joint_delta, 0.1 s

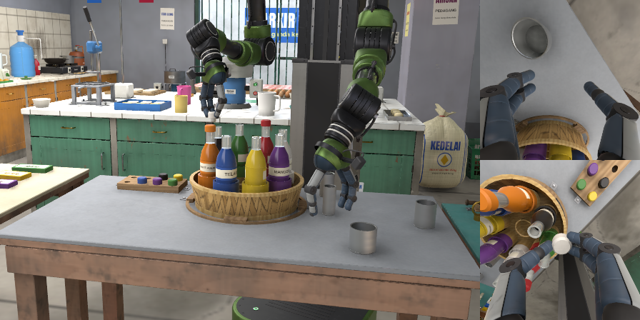R joints 1 -15 120 35 -86 118, 390 -163 1010, 0 -1 -100, -43 -90 1, 19, tips 0 -18 144, 12 19 146, -12 19 146. L joints 13 17 58 34 -47 123, 597 290 858, 0 0 -100, 89 -45 0, 76, tips 0 47 146, 12 -46 147, -12 -46 147. Torso joints 816. Base. Camera 1627 663 1210, -84 -50 -23, -51 86 1

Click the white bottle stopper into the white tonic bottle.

R372503524473529585485t500528486i500475489m500477490 L500500500500500500501t500500500i500500499m500499500 B500500500
